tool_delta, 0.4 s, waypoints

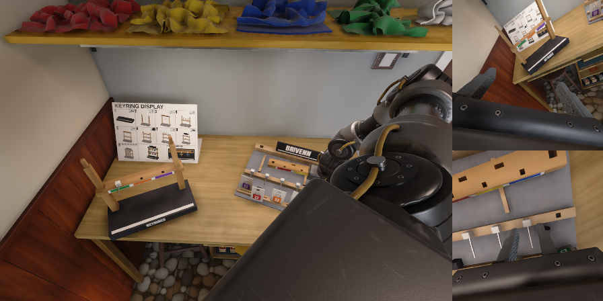R 372 747 525, 8 98 19, 93 0 -37, 33. L -304 558 27, -12 30 95, 71 70 -13, 110. Base. Head -45 46. Camera 826, 0 72 70, 100 0 0

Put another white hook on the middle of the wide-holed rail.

R501497535500500501500 L500500500 B500500500 E500500
